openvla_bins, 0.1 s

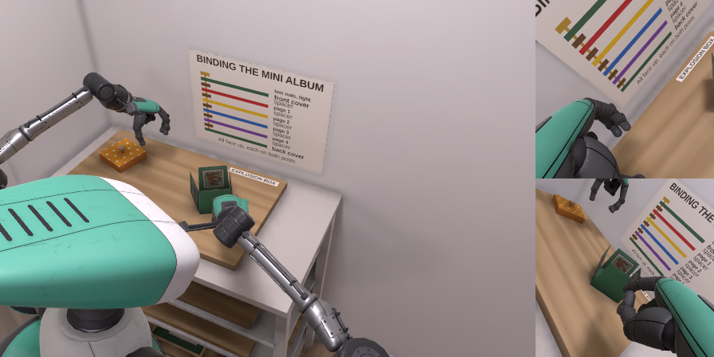R -103 114 1077, -6 56 83, -13 -83 55, 0, tips 32 78 94, 29 110 122, 6 40 64, -10 38 59, -22 38 54. L -319 -120 1279, 1 74 68, -69 49 -53, 57, tips 15 -11 125, 24 -83 125, 6 -83 125, -10 -40 66, -21 -39 60. Base. Camera 925, 2 -75 -66

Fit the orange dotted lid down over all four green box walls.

128 128 128 128 128 128 0 128 128 128 128 128 128 128 128 128 128 128 128 128 128 128 112 120 133 128 119 120 151 128 128 128 128 128 128 128 128 128 128 128 128 128 128 128 128 128 128
